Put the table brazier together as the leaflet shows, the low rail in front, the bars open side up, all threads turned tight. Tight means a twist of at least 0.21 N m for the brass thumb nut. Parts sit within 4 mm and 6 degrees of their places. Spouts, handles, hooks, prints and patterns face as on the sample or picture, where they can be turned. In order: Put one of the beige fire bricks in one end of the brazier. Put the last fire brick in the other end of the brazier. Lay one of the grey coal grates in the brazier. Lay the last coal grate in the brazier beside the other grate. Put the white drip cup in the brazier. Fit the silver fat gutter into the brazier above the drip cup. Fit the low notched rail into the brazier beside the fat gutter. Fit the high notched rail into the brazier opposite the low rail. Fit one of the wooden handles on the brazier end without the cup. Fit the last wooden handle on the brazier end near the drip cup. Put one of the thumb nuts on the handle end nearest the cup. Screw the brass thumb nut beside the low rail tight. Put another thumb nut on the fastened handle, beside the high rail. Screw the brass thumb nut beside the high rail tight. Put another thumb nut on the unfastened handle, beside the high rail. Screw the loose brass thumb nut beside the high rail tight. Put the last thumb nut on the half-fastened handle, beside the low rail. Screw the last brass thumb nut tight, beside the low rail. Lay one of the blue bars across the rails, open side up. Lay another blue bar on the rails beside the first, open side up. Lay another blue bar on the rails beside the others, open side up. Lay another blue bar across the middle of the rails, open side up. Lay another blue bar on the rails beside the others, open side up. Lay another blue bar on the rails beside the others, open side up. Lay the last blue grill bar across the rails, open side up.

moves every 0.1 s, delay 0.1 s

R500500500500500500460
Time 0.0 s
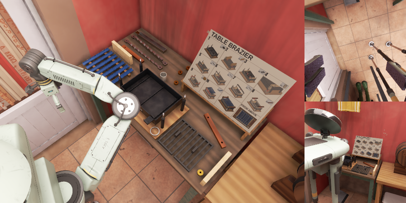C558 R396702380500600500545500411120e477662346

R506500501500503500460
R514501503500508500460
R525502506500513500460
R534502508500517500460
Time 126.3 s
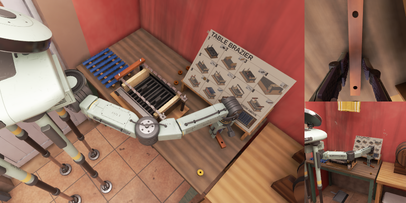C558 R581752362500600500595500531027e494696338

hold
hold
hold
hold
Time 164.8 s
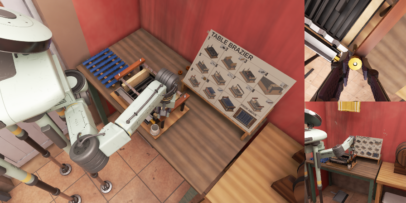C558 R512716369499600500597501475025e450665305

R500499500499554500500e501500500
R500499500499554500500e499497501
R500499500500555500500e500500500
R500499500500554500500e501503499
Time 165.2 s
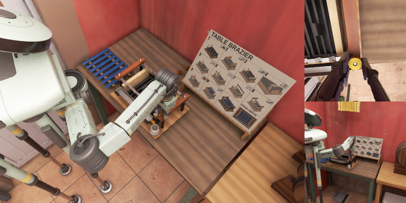C558 R512716369500600500552500414025e450665305

R500499500499555500500e501501500
R500499500499555500500e501500500
R500499500499555500500e500497501
R500499500499554500500e500497501
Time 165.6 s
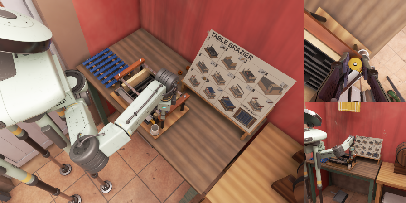C558 R512716369500600500478500402025e450665305

R500499500499548500500e500498501
R500499500499541500500
R500499500499539500500e500497501
R500499500499539500500e501500500
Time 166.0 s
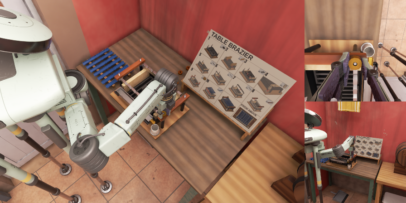C558 R512716370500600500422500438025e449664305

R500499500500538500500
R500499500500536501500e503503500
R500499500500525501500
Re503506499
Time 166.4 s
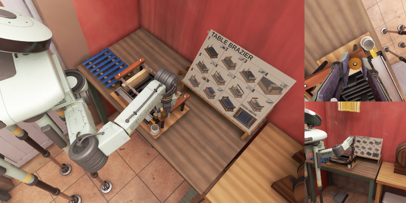C558 R512716370500600500401500483025e450665305

R499498499500504500500
hold
hold
R499498499500502500511
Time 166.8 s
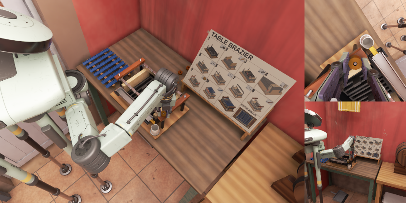C558 R512716370500600500400500492025e450666305

hold
hold
R500498499
hold
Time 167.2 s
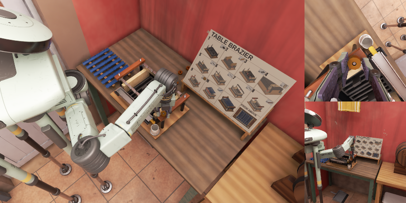C558 R512716370500600500400500493033e450666305

hold
R500499500
R500488500
R500477502500499500506
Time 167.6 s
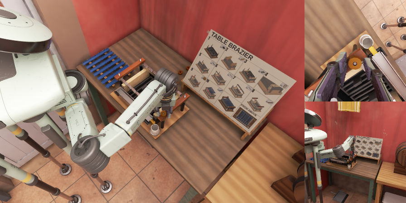C558 R512715369500600500400500494036e450666305

R503473510500497500500
R506479521500494500500
R511490537500490500500e535499520
R512501549500486501500e548510525
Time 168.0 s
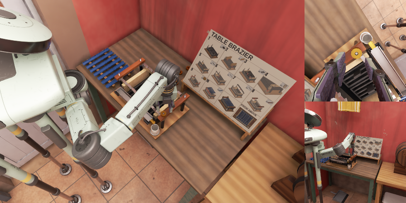C558 R513707372500600500400500491042e453662308

R512509556500483500500
R512510559500482500500
R511510560500482499500
R512510560500483500500
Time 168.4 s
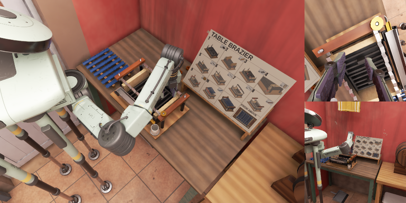C558 R518708394499600500405499469042e472665319

R514510559501483500500
R516511557501484499500e532503546
R518519553501485499500
R519528547500487499500
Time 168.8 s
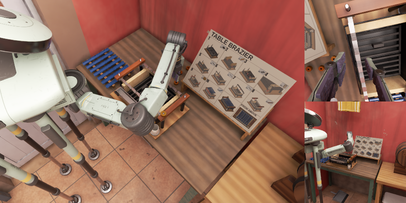C558 R524712418499600500415499447042e488667338

R519539540501489500500
R518546534501492499500e518523527
R517548528e515523524
R515544522e511520519
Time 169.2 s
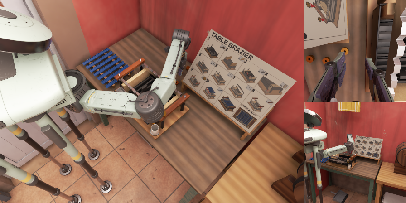C558 R532726436499600500425499434042e498674353

R510536514
R505527506
R502514501
hold
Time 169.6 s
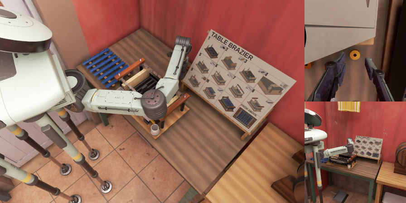C558 R536741442500600499425499434042e501681359

hold
hold
R500508499
R500516499
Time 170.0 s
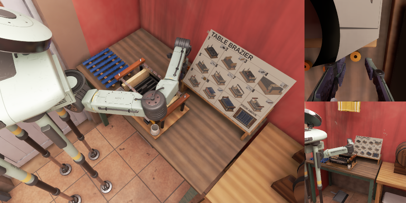C558 R536743442500600500425500434042e502682359

R500520499
R500517500
R500513500
R500509500
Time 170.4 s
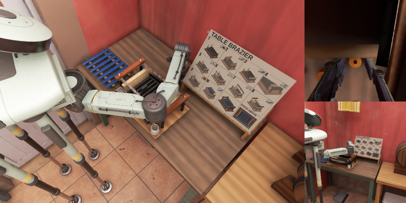C558 R536750442500600500425500434042e502686358

R500505500
hold
hold
R500500500500500500479
hold
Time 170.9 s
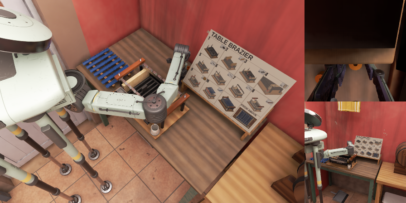C558 R536752442500600500425500434042e502687358

hold
hold
hold
hold
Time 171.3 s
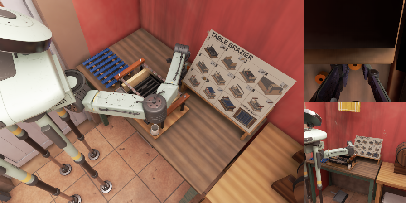C558 R536752442500600500425500434026e502687358

R500500500500500500494
hold
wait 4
R499490500e499490501
R498479498500499500500
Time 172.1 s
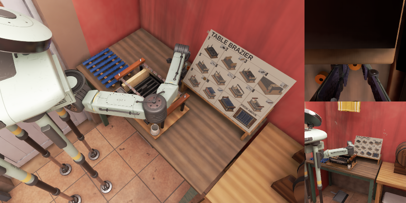C558 R536752442500600500425500434026e502687358

R493464493500497500500
R488456486500496500500
R485449479500494500500e488475479
R484450474500492501500e485474476
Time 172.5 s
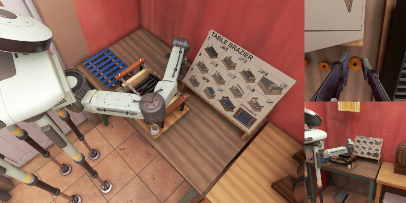C558 R533737439501600500428501431026e500680355

R488450469499491501500
R493453466499490501500
R503458461500487501500
R511465455500485501500
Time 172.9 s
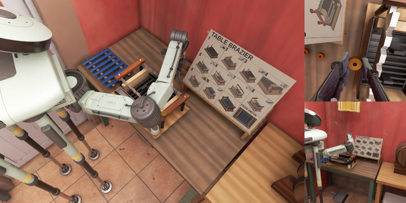C558 R528717426500600500438500421026e494671345

R520473451499484500500e485494477
R524477450499484500500
R522481454499485500500
R519485459500486500500
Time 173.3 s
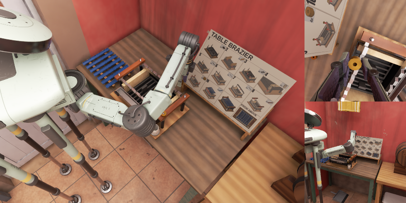C558 R536706406500600500457500410026e488669335

R512491470499490500500
R506497480499494500500e494499492
R502500491499497499500
hold
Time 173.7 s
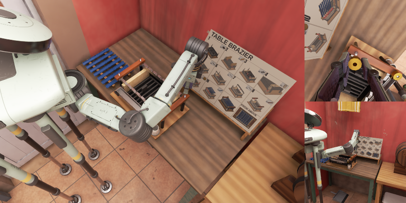C558 R540703395500600500469500405026e485670331

R500500500
hold
hold
R500503500
R499505500e498498498
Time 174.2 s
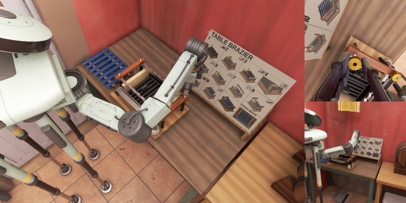C558 R540703394500600500470500405026e484670330

R499506500e496495498
R500505500e496493499
R500506500e496493499
R500505500
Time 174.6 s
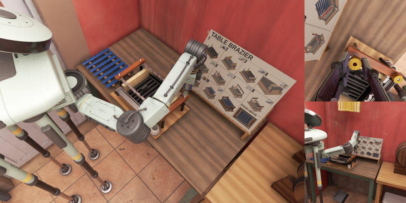C558 R540705395500600500470500405026e483669329

R500506500
R500506500
R500506500
R500505500
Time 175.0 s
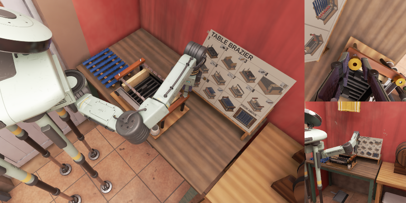C558 R540708394500600500470500405026e482668329

R500505500
R500506500
R500506500
R500506500
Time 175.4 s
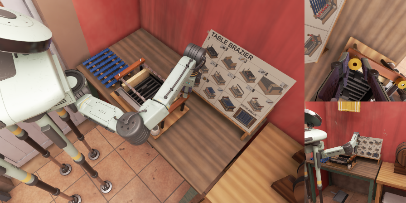C558 R540710395500600500470500405026e483670328

R500505500
R500505499
R500506500
R500506500
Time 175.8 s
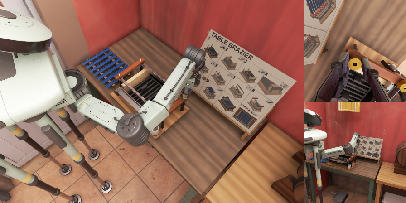C558 R540712394500600500469500405026e483671328

R500505500
R500504500
R500503500
R500503500
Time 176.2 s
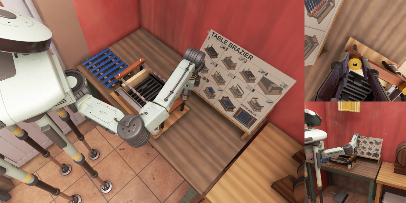C558 R540714394500600500470500405026e483672327

hold
R500500500
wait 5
R500500500500523501500
R500500500500546501500e496490500
R500500500500558500500
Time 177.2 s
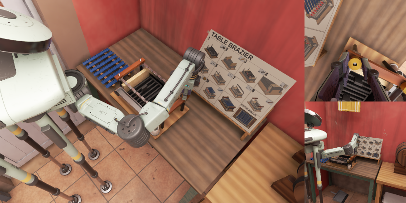C558 R540714394500600500460500409026e483672327

R500500500500559500500e493484500
R500500500500559500500
R500500500500558500500e493483502
R500500501499559500500
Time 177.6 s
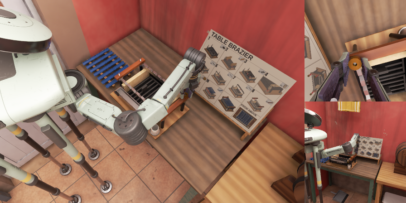C558 R540715394499600500405500468026e481666328

R500500501499552500510e494483504
R500500500500514500508
R500500499500473500500
R500500499500450500500e505515497
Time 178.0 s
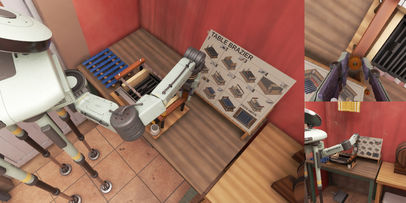C558 R540714395500600500404500527032e479661329

R501500500500445500500
R500500500500444500500e505514498
R500500500500444500500
R500500500500444500500e505513499
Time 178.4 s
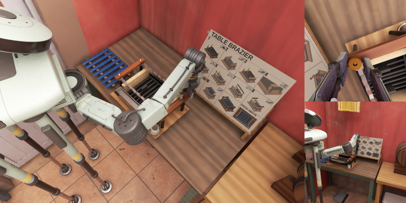C558 R540714394500600500410500456034e481667328

R500501500500445500500
R501500500500445500500e505512500
R500500500500444500500
R501500500500444500500e500498501
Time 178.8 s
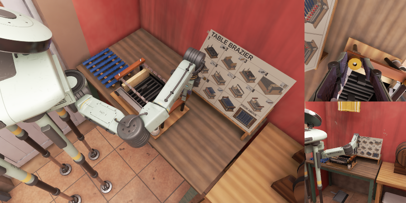C558 R540715394500600500467500405034e483673327

R500501500500445500500e498495500
R500499500500445500500
R500500501500445500500e500500500
R500501501500444500500e498495500
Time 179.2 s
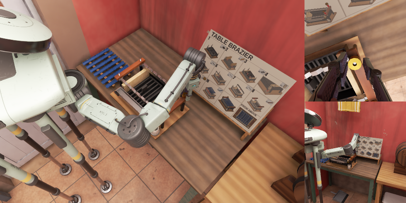C558 R540714394500600500544500410034e484674327

R500500500500445500500
R500499500500445500500e502506500
R501500500500444500500e499497500
R500500500500445500500e499497500
